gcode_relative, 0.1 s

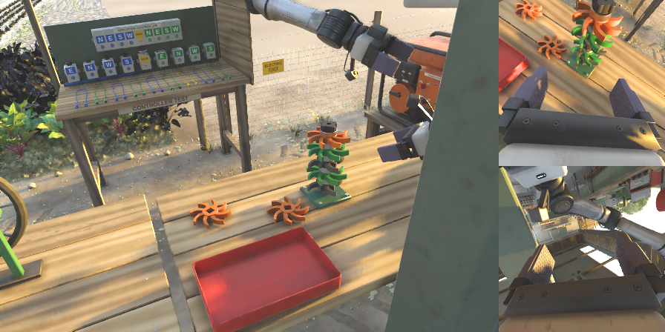R 391 -106 1248, 13 93 -35, -98 16 7, 94. L 443 -85 1050, -17 -85 -50, -98 20 0, 94. Base. Camera 1286 -17 1491, -74 -43 -52, -46 88 -7

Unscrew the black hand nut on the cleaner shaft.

T1 G91 G1 X-9.8 Y-10.5 Z-20.5 A-7.1 B0.8 C3.8 S94.0
